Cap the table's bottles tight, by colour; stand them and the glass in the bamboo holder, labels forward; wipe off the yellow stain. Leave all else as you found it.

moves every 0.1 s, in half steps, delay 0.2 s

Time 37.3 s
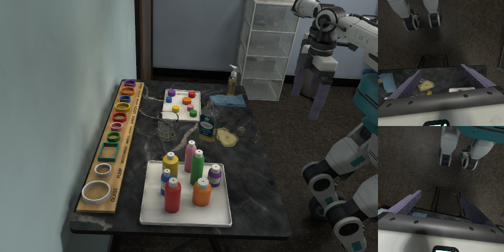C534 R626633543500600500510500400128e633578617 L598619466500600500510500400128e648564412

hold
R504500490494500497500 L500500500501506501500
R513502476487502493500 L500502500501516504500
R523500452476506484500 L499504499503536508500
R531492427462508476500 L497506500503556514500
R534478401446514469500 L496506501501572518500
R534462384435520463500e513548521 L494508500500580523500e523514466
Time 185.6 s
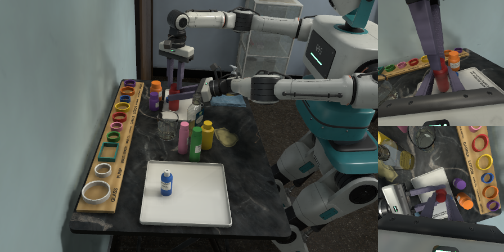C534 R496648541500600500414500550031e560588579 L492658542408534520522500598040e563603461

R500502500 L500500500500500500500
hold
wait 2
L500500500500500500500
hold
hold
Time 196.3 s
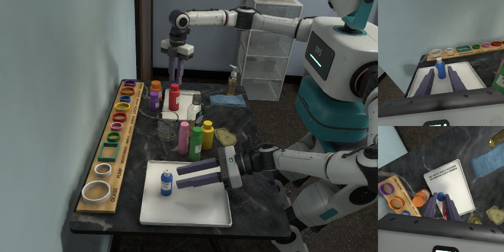C534 R496652558499600500584500446025e564589592 L502658421406534500500500600044e602595370

R514474506501554499500
R508484503501534499500
R504494501500516500500
hold
hold
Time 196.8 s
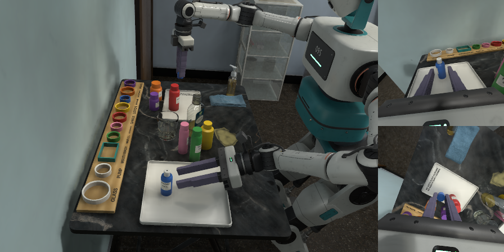C534 R502642560500600500531500405025e567586596 L502658421406534500500500600044e602595370

hold
R500490511 L493502499
R500476528 L484506499
R500458551 L473510499
R501448564 L463512500
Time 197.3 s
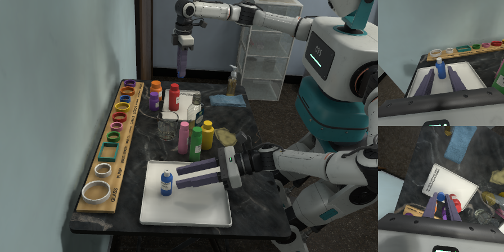C534 R502642561500600500530500405025e567586597 L501658421406534500500500600044e602595370

R500454554 L460514500
R500470537 L463514500
R500486517 L473512499
R500496506 L483506500
L493502501
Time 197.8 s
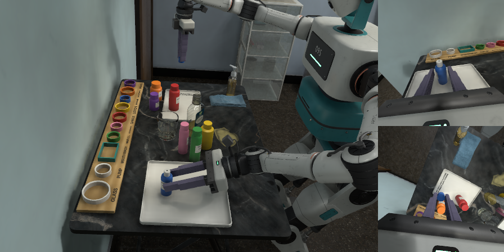C534 R502630574500600500530500405025e570581601 L492662421406534500500500600044e595597373

R500500500
hold
L500500500500500500478
hold
hold
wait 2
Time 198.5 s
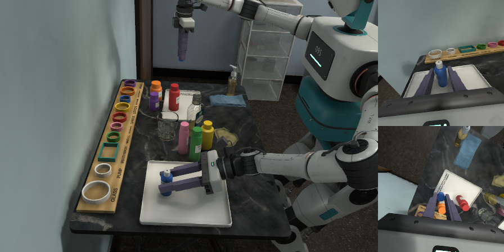C534 R502630575500600500530500405025e570581601 L490663421406534500500500600044e594597374

hold
L500498500
L500492500
L500484500
L500466500500502500500
L500448503
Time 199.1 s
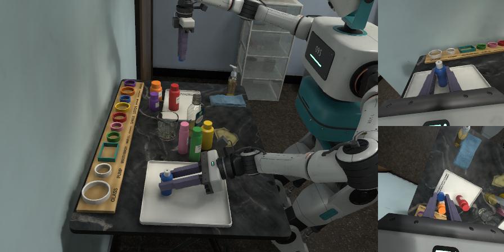C534 R502630575500600500530500404025e570581601 L490662421406534500500500600031e594597374

L500436511501506499500
L501432524500508500500e508462492
L504438550500508500500e494470506
Re500498500 L507450575500510500500e477478514
L507460592500510500500
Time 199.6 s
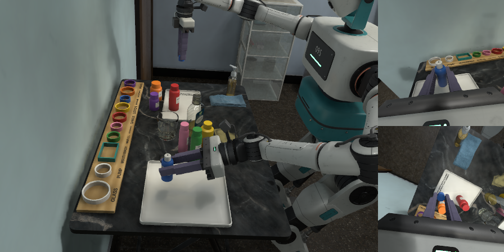C534 R502630575500600500530500404025e570581601 L490648424406535504504500600031e598590372

L507464600500510500500
L508466605500512500500
L510466606501512501500
L510468606501512501500e446480554
L508468605500512500500
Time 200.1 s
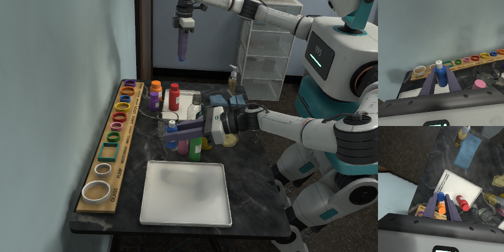C534 R502630575500600500530500404025e570581601 L492636449407535513514500599031e587585379

L508466605500510500500
L510468603500510500500
L510470603500512500500
L510474606500512500500
L511486607500510500500e462486578
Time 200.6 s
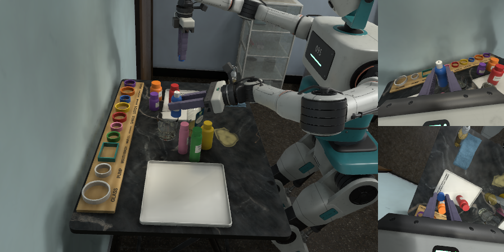C534 R502630575500600500530500404025e570581601 L494627478409535522524500597031e573579394

L510498609501512501500
L508504607501512501500
L511508607500512500500
L513510609500512500500
L511512610500510500500
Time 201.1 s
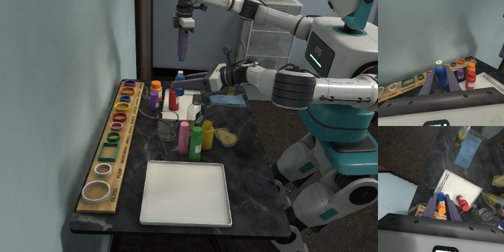C534 R502630575500600500530500404025e570581601 L496624505411534531533500594031e563578416

L511512607500510500500
L511512607500512500500
L511510607501512501500
L513512606501512501500e506516585
L510522595500512500500e510514575
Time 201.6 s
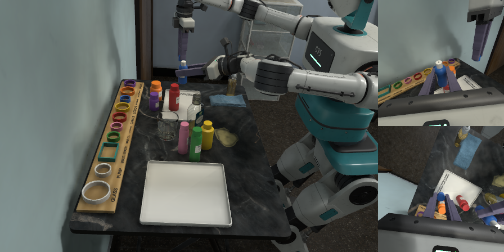C534 R502630575500600500530500404025e570581601 L499628539415535540543500590031e559582440

L507534578500512500500e510526561
L506552551500510500500
L504570524500510500500
L501584510500510500500
L500586503500508500500
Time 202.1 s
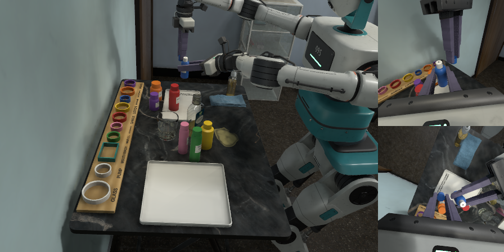C534 R502630575500600500530500405025e570581601 L502636562420535548552500586031e561589458

L503576500500508500500
L503566500500506500500
L501550499
L500534500
L500520500
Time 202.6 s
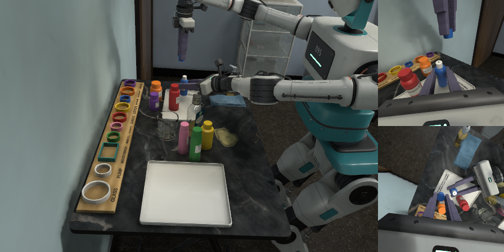C534 R502630575500600500530500404025e570581601 L502657564424535555558500581031e563604459

L500512500
hold
hold
hold
L501502499501500499514
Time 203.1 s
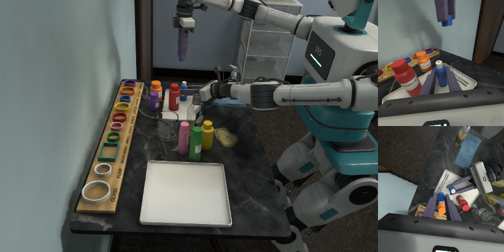C534 R502630575500600500530500404025e570581601 L502663564424534555558500581031e564607460

hold
hold
L500504500
hold
hold
R500506492 L503496497
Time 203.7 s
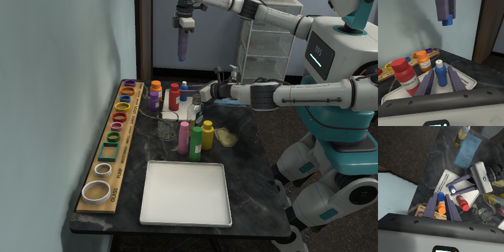C534 R502630575500600500530500404025e570581601 L502663564424534555558499581045e564608459

R500516480 L511492492
R499532462 L521486484500502500500
R500548441 L533478476500504500500
R500550438 L544470479500510500505
R500538455 L552462493500520500500
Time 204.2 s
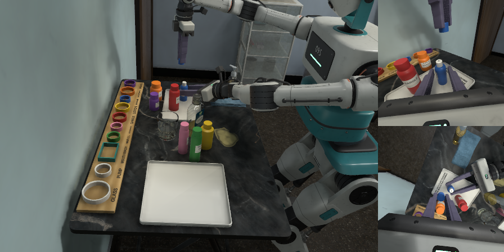C534 R502634571500600500530500404025e569583600 L505662562424534555559500581045e563606457

R499522473 L574466511499532499500e487456462
R500510489 L599480526499542499500
L620492533500546500500
L630498534500548500500
L630500534500548500500
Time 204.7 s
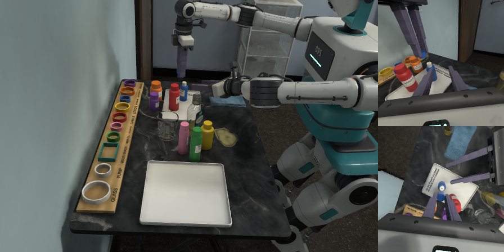C534 R502643560500600500530500404025e567587596 L524653562440535571576500565050e559598446

L624500531500546500500
L605500526500538500500
L572500516501526499500
L540500509501516499500
L514500503
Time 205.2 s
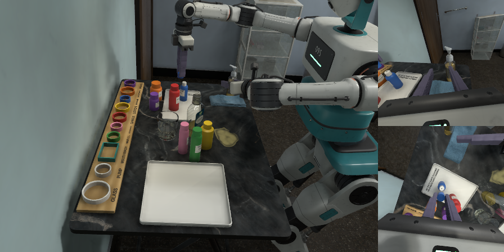C534 R502642560500600500530500404025e567587596 L557653571474535590596500528050e559598444

hold
hold
hold
hold
R508508503
R517516506e511500520
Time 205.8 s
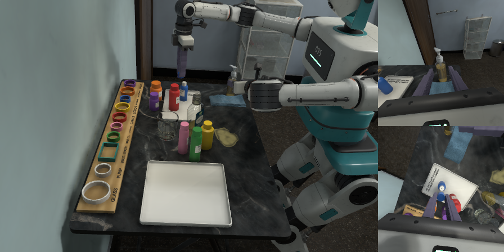C534 R502642560500600500530500404025e567587596 L563653572481535592598499521050e559599443

R521518507e513506524
R520518506e510510521
R511520503e506510511
R503518500e503510503
R500518500e501508501
